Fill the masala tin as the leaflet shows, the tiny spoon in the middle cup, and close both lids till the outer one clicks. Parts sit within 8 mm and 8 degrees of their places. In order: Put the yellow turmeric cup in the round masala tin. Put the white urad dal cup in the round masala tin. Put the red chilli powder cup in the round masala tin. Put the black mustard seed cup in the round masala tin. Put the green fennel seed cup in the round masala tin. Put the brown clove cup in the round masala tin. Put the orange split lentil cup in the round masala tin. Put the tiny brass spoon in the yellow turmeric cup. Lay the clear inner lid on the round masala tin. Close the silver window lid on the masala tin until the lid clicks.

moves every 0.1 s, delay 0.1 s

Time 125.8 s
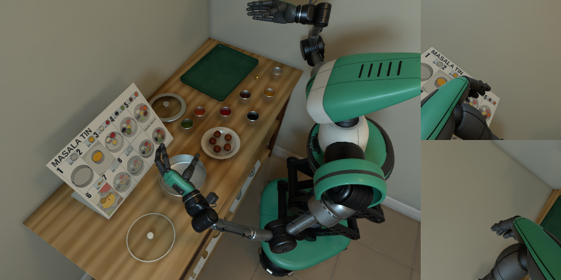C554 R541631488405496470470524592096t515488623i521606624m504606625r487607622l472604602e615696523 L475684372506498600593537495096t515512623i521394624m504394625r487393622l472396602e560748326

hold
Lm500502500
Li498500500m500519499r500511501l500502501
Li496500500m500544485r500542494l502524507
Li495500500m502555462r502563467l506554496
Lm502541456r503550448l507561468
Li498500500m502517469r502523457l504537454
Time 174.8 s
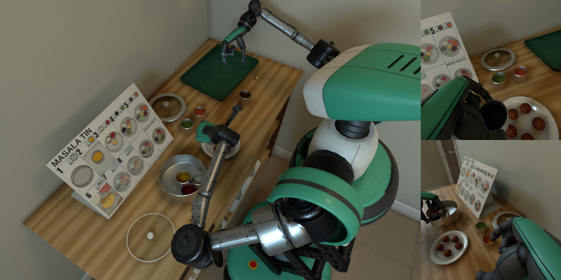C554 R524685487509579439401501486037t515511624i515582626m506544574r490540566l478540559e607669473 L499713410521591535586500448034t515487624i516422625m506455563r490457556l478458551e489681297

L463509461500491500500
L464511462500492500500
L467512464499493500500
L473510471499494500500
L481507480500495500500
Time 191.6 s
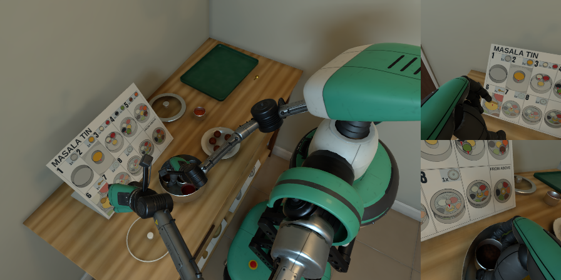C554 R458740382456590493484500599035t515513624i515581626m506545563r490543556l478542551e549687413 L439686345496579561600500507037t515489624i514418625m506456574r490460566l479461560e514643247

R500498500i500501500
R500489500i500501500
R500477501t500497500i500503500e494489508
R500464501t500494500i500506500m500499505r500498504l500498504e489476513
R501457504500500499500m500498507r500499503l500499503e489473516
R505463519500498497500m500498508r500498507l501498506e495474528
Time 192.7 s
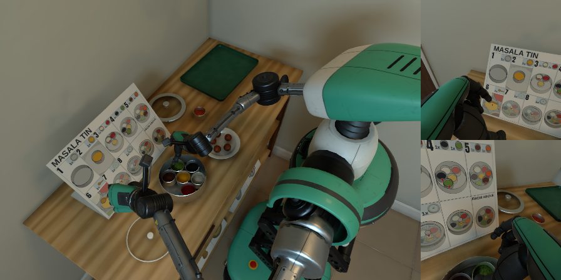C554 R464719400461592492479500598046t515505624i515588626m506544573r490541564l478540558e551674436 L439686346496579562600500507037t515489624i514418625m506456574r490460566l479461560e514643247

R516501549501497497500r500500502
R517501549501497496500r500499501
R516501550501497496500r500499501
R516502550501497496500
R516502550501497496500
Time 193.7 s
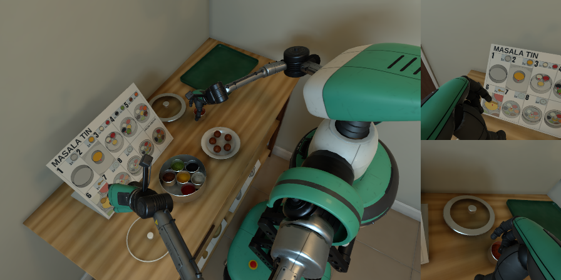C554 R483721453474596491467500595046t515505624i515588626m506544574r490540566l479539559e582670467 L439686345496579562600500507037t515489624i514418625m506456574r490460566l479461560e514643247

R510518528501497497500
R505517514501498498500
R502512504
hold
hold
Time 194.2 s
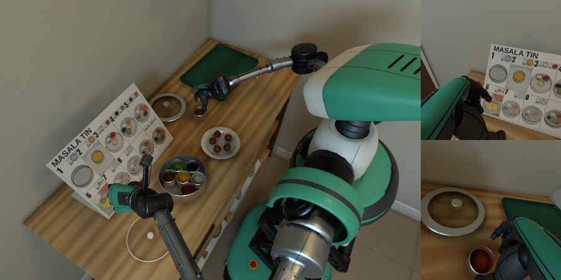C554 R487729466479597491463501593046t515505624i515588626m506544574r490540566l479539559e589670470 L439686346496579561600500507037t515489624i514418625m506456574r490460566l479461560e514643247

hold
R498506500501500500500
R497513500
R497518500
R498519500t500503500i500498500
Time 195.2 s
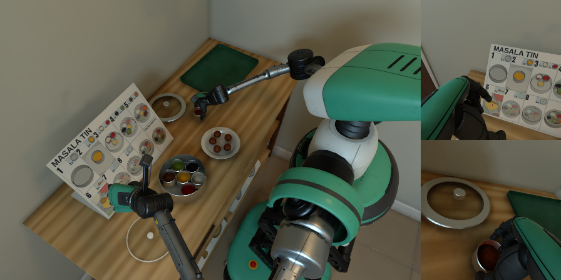C554 R486740466479597492463500593038t515510624i515583626m506544574r490540566l479539559e587675467 L439686346496579561600500507037t515489624i514418625m506456574r490460566l479461560e514643247

Ri500495500
Rt500503500i500495500
Rt500501500i501498500
R501498500t500507499i501493499m500500498r500500499l500500499
R500489500t500513499i501488499m500500497r500500497l501500497
R499478497t501515498i501487498m500500497e501490504
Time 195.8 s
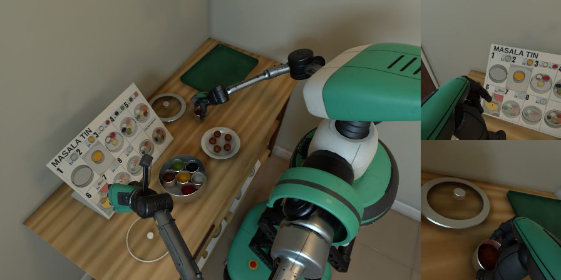C554 R486739466479597492463500593033t515513624i515579625m506544573r490540565l478539559e587675467 L439686346496579561600500507037t515489624i514418625m506456574r490460566l479461560e514643247

R497471484500497500500t501516498i501485498m500500497r500500497e498488503
R495470470500494500500m500500497r500500497l500500498e494490501
R494475459500493500500i501484498m500500497l500500498e489494498
R493481454500492500500m500500497r500500497l500501498e485498495
R492485451500491500500e482500492
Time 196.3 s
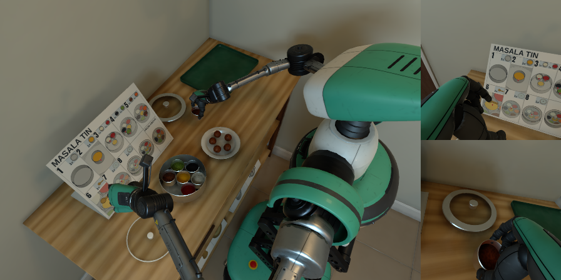C554 R484726452479597490455499589032t515514624i514578625m506544568r490540561l479539555e584670468 L439686345496579561600500507037t515489624i514418625m506456574r490460566l479461560e514643247

R491486451500491500500m500500497r500501497l500501498e480500490
R491489450500492500500e478500487
R492491449500492500500m500500497r500501498l500501498e477501485
R492492449500491500500e476501484
R492495449499491500500e476502482
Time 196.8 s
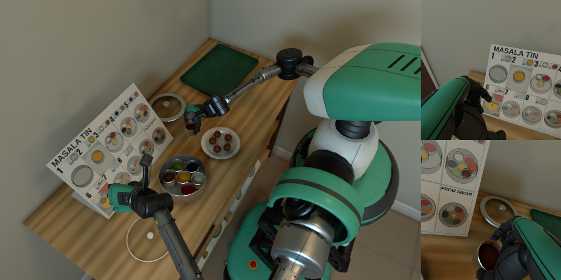C554 R479719426481597487442499581032t515514624i514578626m506544564r490541557l478541552e573670462 L439686346496579561600500507037t515489624i514418625m506456574r490460566l479461560e514643247

R491496449499491500500m500501499r499501499l500501499e476502480
R491497449500491500500e476502477
R492500449500491500500e476503476
R492501450500491500500r500502499e477503474
R492503451500492500500e479503473
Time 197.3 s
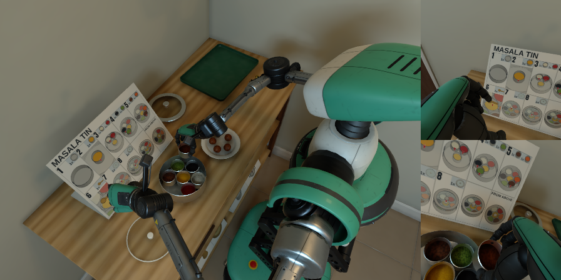C554 R474719398484597484429500570032t515514624i514578626m506545563r490542556l478542551e560671451 L439686345496579561600500507037t515489624i514418625m506456574r490460566l479461560e514643247

R492503453500492501500e481502472
R494503462499494501500
R496502474499495500500
R498501487
R500500496
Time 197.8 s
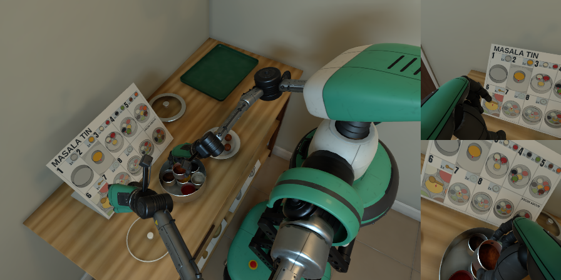C554 R470720378486597482421500561032t515514624i514578626m506545563r490543556l478542551e551673438 L439686345496579561600500507037t515489624i514418625m506456574r490460566l479461560e514643247

hold
hold
R494504492501500500500
R487508483502500499500
R484511477502500498500
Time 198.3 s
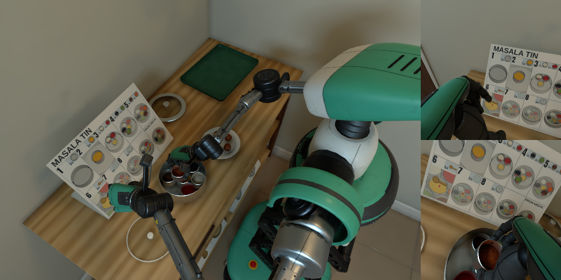C554 R468722376486598483421500561032t515514624i514578626m506545563r490543556l478542551e550673436 L439686346496579561600500507037t515489624i514418625m506456574r490460566l479461560e514643247

R484513478502500498500
R490515486e493501479
R496517494
R500519500
R501521500
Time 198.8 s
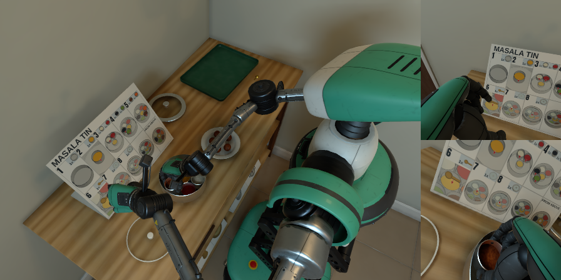C554 R463730368489598485421501561032t515514624i514578626m506545563r490543556l478542551e546674424 L439686345496579561600500507037t515489624i514418625m506456574r490460566l479461560e514643247

R500521500
R500519499
R500511500
hold
hold
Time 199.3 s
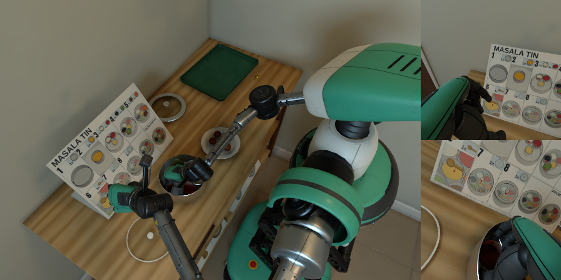C554 R463739368489598485421501561032t515514624i514578626m506545563r490543556l478542551e547679422 L439686345496579561600500507037t515489624i514418625m506456574r490460566l479461560e514643247

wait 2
Lt500502500i500496500
Lt500509501i500489501
Lt500518500i501485500
Lt500519499i501482498
Lt500514498
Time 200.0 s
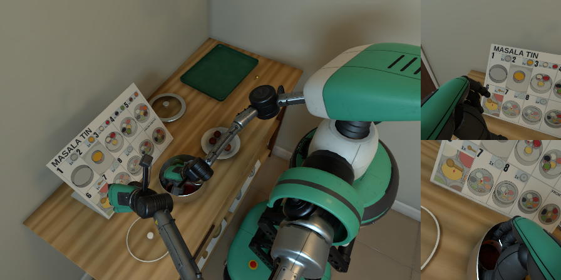C554 R463739368489598485421500561032t515514624i514578626m506545563r490543556l478542551e547679422 L439686345496579561600500507057t515502625i515404626m506456574r490460566l479461560e514643247

Li500493498
hold
hold
Rt500512499i502488499
Rt500504500i501496500
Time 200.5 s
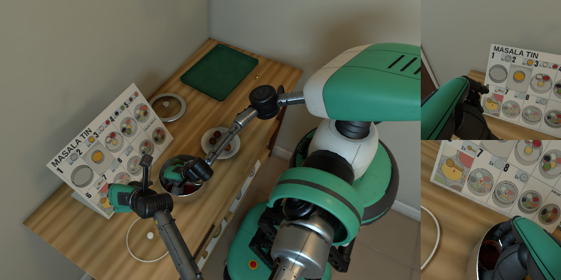C554 R463739368489598485421500561032t515514624i514578626m506545563r490543556l478542551e547679422 L439686345496579561600500507070t515512623i515397625m506456574r490460566l479461560e514643247

Rt500499500i500501500
Rt500499500
Rt500498500i499502500
Rt500498500i499502500
Ri500502500
hold
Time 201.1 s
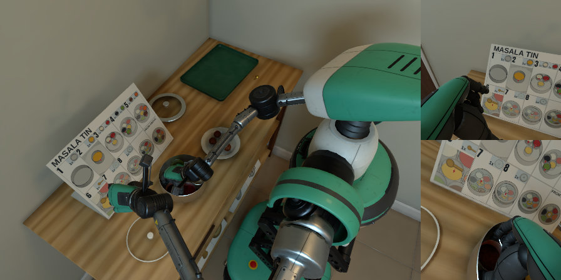C554 R463739368489598485421500561037t515511624i514581626m506545563r490543556l478542551e547679422 L439686345496579561600500507070t515512623i515397625m506456574r490460566l479461560e514643247

R500498500
R500490500
R501478500i500501500m500499502r500499502l500499501
R501464500t500501500m500499506r500498504l500499502
R500456500i501500500m500498507r500497505l501498505
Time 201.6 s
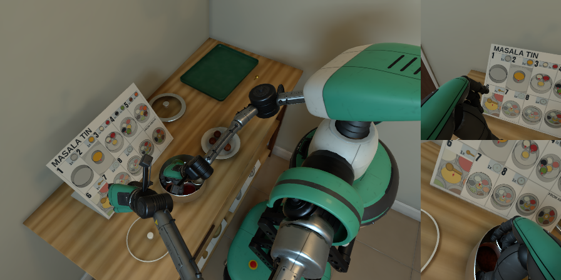C554 R463734368489598485421500561038t515511624i514582626m506544563r490543556l478542551e546677423 L439686345496579562600500507070t515512623i515397625m506456574r490460566l479461560e514643247

R499459500m500499507r500499506l500499503
R500470500m500500505l501498505
R500491500m500501504r500501503
R500510500r500500502
R500512500r500500502l500500502
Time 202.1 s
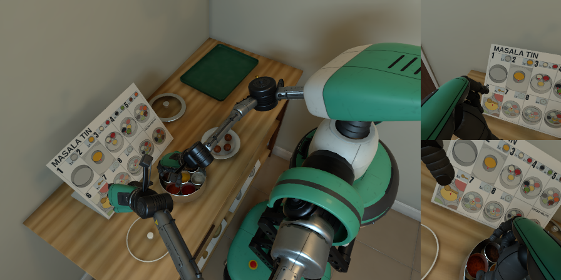C554 R463718368489598485421500561037t515511624i515582626m506543573r490541564l479539558e545672425 L439686345496579562600500507070t515512623i515397625m506456574r490460566l479461560e514643247

hold
Rr500499501
hold
B500500499
B497498493
B493496481
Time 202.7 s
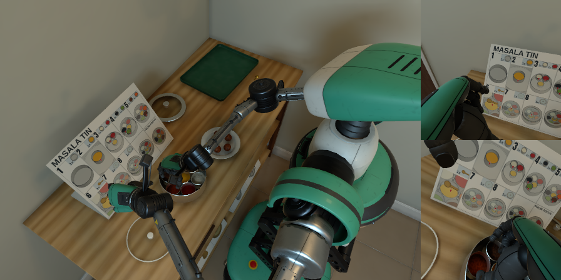C554 R463721369489598485421501562037t515511624i515582626m506544574r490540566l478539559e545673424 L439686346496579562600500506070t515512623i515397625m506456574r490460566l479461560e514643247

B488493466
B483490453
B479487443
B476486434
B474485428
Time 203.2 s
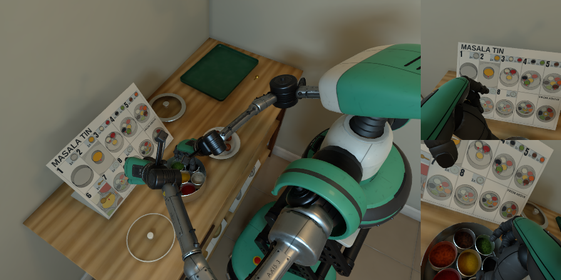C554 R477721388487598487432501573037t515511624i515582626m506544574r490540566l478539559e564673429 L450686370506579561600500490070t515512623i515397625m506456574r490460566l479461560e509643258

B473485425
B473485426
B474486429
B476486434
B480488443
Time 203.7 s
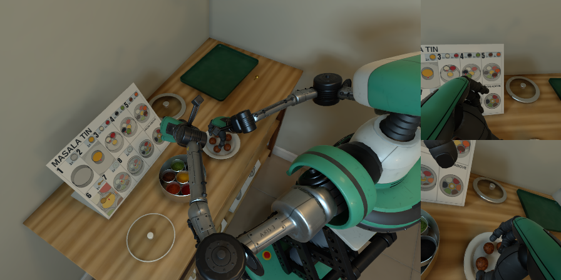C554 R507721415483598491454501589037t515511624i515582626m506544574r490540566l478539559e602673432 L476686405522579557593500464070t515512623i515397625m506456574r490460566l479461560e503643281

B484490454
B488493467
B493496481
B499499491
B503501488
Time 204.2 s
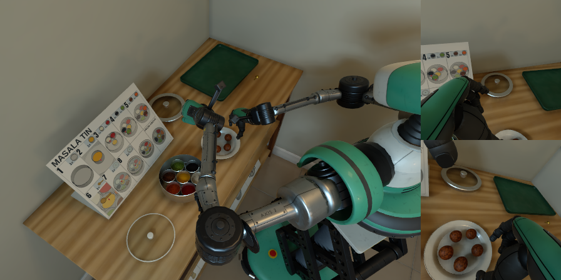C554 R524721425482598493466500594037t515511624i515582626m506544574r490540566l478539559e623673428 L492686418529579554588500452070t515512623i515397625m506456574r490460566l479461560e502643295

R499501501 L498501501500500500500 B507503476
B511505462
B515506450
B517507439
B519508431
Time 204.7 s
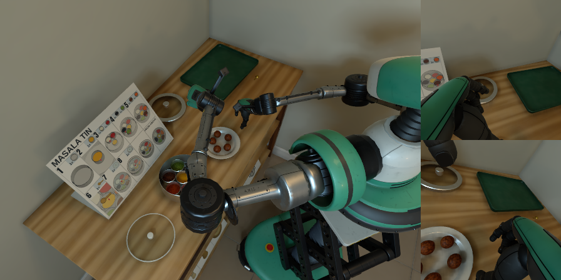C554 R531721441482598496479500598037t515511624i515582626m506544574r490540566l478539559e629673431 L498686439536579550581500441070t515512623i515397625m506456574r490460566l479461560e494643311

B521509427
B521509425
B521509426
B520508430
B518508437
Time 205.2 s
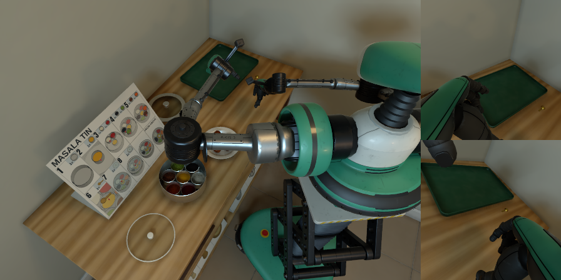C554 R552721470481598501506501600037t515511624i515582626m506544574r490540566l478539559e643673434 L519686477548579538562500422070t515512623i515397625m506456574r490460566l479461560e481643355

B515507446
B512505458
B508503471
B504502485
hold
